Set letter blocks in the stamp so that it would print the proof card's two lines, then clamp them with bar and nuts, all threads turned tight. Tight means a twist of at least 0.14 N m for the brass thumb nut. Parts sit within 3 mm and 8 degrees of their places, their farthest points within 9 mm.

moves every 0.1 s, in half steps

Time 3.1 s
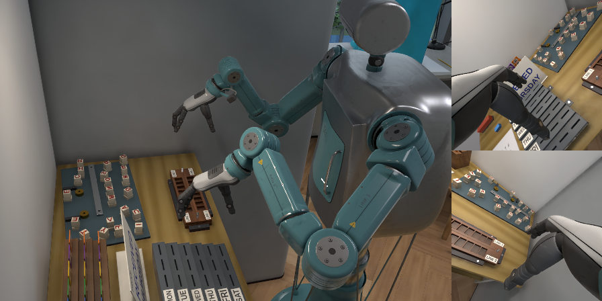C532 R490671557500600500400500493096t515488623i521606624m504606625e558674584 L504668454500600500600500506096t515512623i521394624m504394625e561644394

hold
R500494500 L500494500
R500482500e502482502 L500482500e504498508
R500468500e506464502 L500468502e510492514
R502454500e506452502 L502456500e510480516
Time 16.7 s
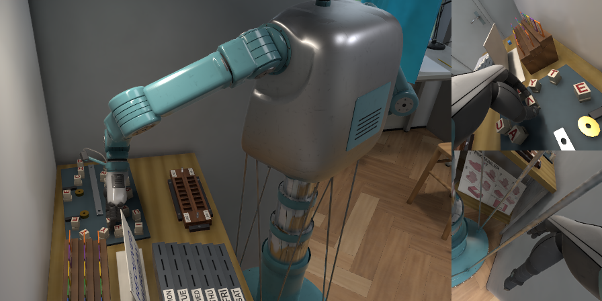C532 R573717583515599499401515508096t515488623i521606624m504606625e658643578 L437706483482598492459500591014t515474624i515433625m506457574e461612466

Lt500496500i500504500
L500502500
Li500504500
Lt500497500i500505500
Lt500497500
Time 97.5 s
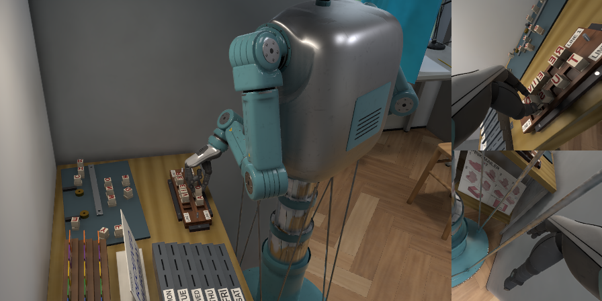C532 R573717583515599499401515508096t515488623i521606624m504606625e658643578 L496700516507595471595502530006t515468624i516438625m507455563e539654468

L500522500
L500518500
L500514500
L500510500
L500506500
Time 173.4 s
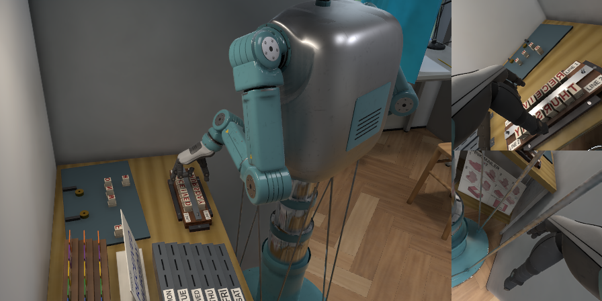C532 R573717583515599499401515508096t515488623i521606624m504606625e658643578 L489696522500600500597500526067t516508624i515396624m507456574e539650459

Lt499506499
hold
hold
L492500497t500497501i500504501
L481500493500502500500t500491501i500509501
L456502481502506500500t500489501i500512501
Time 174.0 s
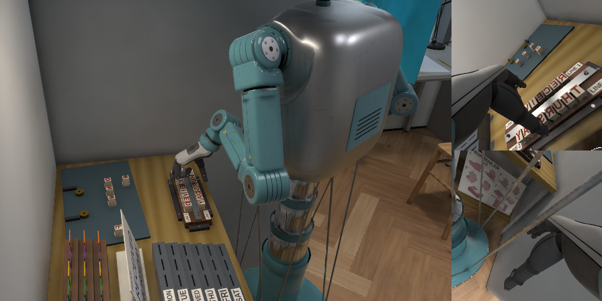C532 R573717583515599499401515508096t515488623i521606624m504606625e658643578 L486696521500600500597500525061t515506625i515405627m507456574e538650459

L432504471500510500500t500488500e450488466
L415506463500512500500t500489500e437484462
L405506459500512500500t500489500i500505499e433480462
L399506458500512500500t500487500i500509499e435476462
L397504458500514502500t500489500i500510500e435470464
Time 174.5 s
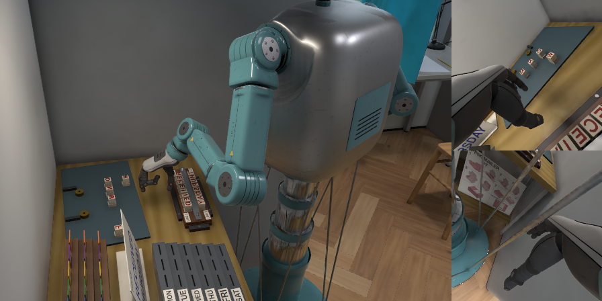C532 R573717583515599499401515508096t515488623i521606624m504606625e658643578 L462698511500600500599500514038t515489625i515416625m507456574e522646449

L395506456500514502500t500490500i500511500e436468466
L396506454500514500500t500491500i500511500e437466472
L395506456500514500500t500499500i500504500e439466477
L397504456500512500500t500502500i500502500e440464483
L399504456500512500500t500498500i500503500e441466489
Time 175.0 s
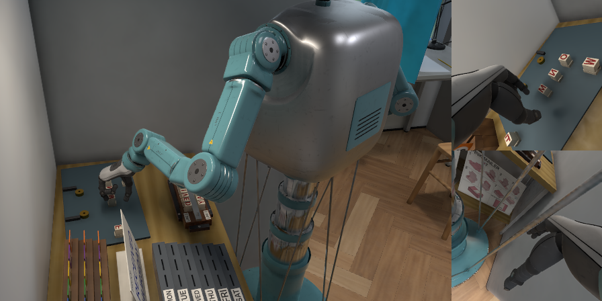C532 R573717583515599499401515508096t515488623i521606624m504606625e658643578 L434700499501600500600499501027t515483625i515425626m507456574e505637443

L403506459502512502500i500505499e444466494
L413506463502512502500t500491498i501510498m500500497e448472498
L424504468500510500500t500497500i500501500m499500500
L449502478500506500500t500496499i500503500
L474500488500504502500t500502501i500496501
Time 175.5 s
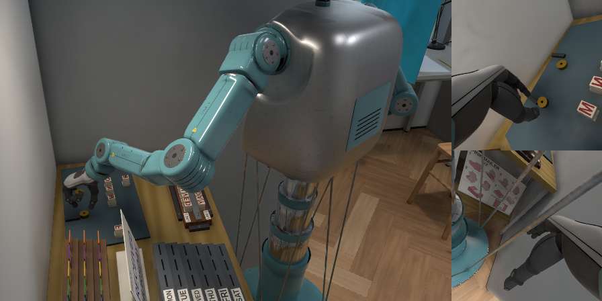C532 R573717583515599499401515508096t515488623i521606624m504606625e658643578 L415701491500600501600500493017t515476624i515431625m506456574e492630443

L493502495i500498500m500500501
hold
hold
hold
L501506508
L502514516
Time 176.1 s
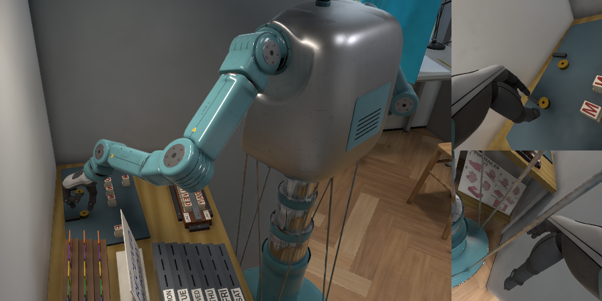C532 R573717583515599499401515508096t515488623i521606624m504606625e658643578 L415701491500600500600500492020t515478625i516429625m506456574e492630443

L501522518
L500530514
L499530506
L502526502
L500518500
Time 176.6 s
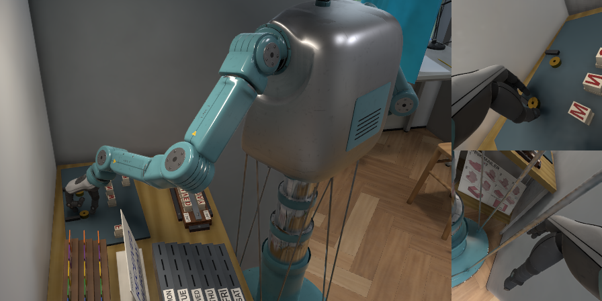C532 R573717583515599499401515508096t515488623i521606624m504606625e658643578 L415708494500600500600500492020t515478625i516429625m506456574e492635448

L500514500
hold
hold
hold
L500502498t500493500i500504500
Lt500489500i500510501
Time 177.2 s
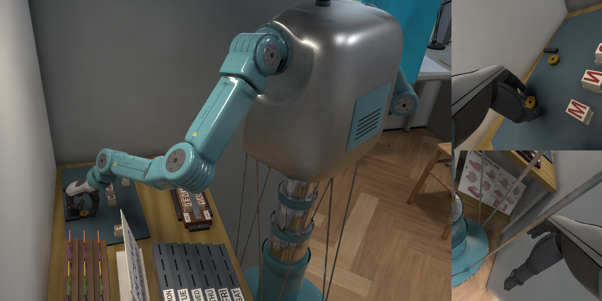C532 R573717583515599499401515508096t515488623i521606624m504606625e658643578 L415710494500600500600500492019t515477625i516430625m506456574e492636449

Lt500496499i500501500
Lt500490498i500506499m500500498
Lt501487496i501511496m500500497
L500500500t501485496i501513496
L500494500m500500497
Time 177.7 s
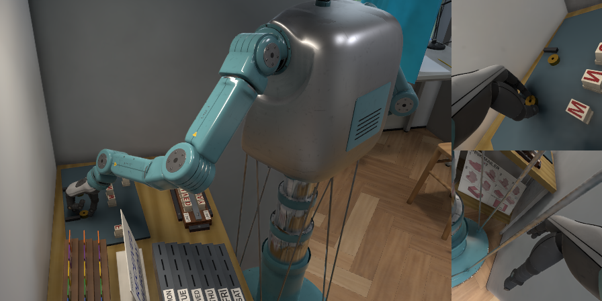C532 R573717583515599499401515508096t515488623i521606624m504606625e658643578 L415710494500600500600500492010t516471624i515435625m506456572e493636449

L500486500m500500497
L498466500m500500497
L500450500m500500497
L500446500
L508454501500498500500t500487497m500500497
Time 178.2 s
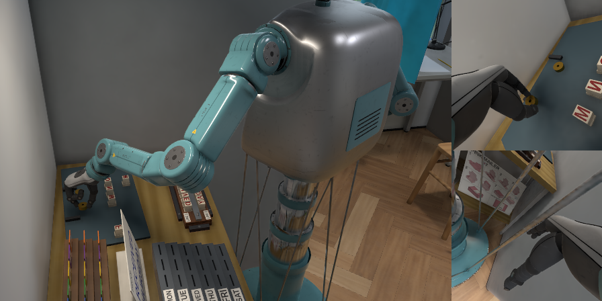C532 R573717583515599499401515508096t515488623i521606624m504606625e658643578 L415701494500600500600500492010t516470624i515435625m506456568e492631445

L526470500500494500500
L551486500500488498500m500500497e529500482
L583496500500480498500e553514484
L605498502500474500500i502512497m500500497e573526487
L617500502500470500500e584530492
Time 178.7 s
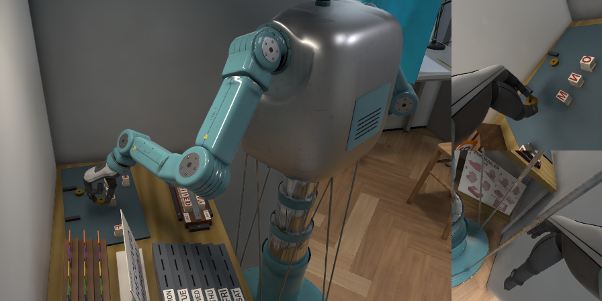C532 R573717583515599499401515508096t515488623i521606624m504606625e658643578 L431697494500600500600500506010t515470624i515435625m506456564e503633440

L619500502500470500500
L619502502500470500500
L619502502498472500500
L619500502498472498500e589516511
L619500502500470498500e591508514
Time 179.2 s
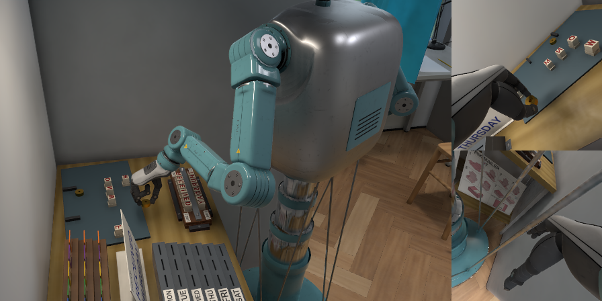C532 R573717583515599499401515508096t515488623i521606624m504606625e658643578 L463697494500600500594500533009t515470624i515435625m506456563e528639441

L619502502500470500500e595502516
L617504502500472500500
L607508500500474498500
L593514500498476498500e561490513
L562514501498484500500e524492504
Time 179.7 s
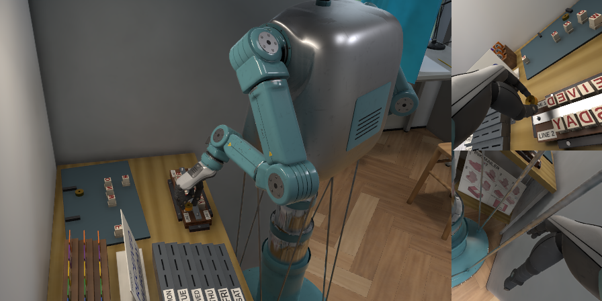C532 R573717583515599499401515508096t515488623i521606624m504606625e658643578 L493698494500600500583500556009t515470624i515435625m506456563e551638446

L532510501500492500500e503496496
L512506500e497498495
hold
hold
hold
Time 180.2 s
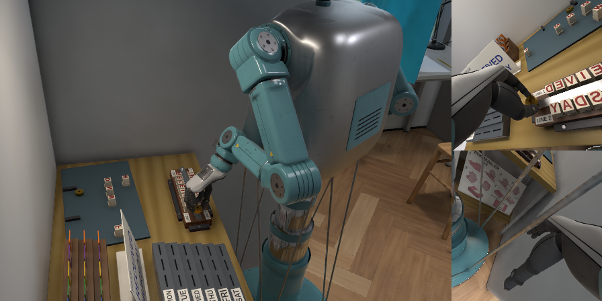C532 R573717583515599499401515508096t515488623i521606624m504606625e658643578 L497700494500600500581500559009t515470624i515435625m506456563e551637445

L500504502
L500508502
L500508502
L500508500
L500508500
